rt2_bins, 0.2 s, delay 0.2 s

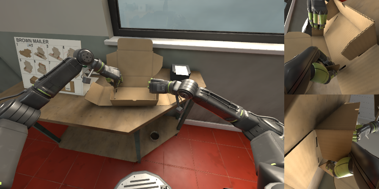R 558 -119 45, 86 -1 -50, 1 100 -2, 0, tips 17 39 124, 19 51 125, 7 50 125, -13 50 121, -27 48 108. L 587 105 51, 31 5 -95, 0 100 5, 0, tips 16 -38 124, 21 -49 125, 5 -51 124, -12 -53 122, -28 -52 110. Base. Head -5 44. Camera 102 -8 426, 72 -7 -69, -9 -100 0

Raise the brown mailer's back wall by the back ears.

0 128 128 128 128 128 128 248 127 123 128 128 132 128 129 132 128 128 132 128 128 131 128 125 128 127 127 113 128 254 128 128 128 128 128 128 128 128 128 128 128 128 128 128 128 128 128 128 128 128
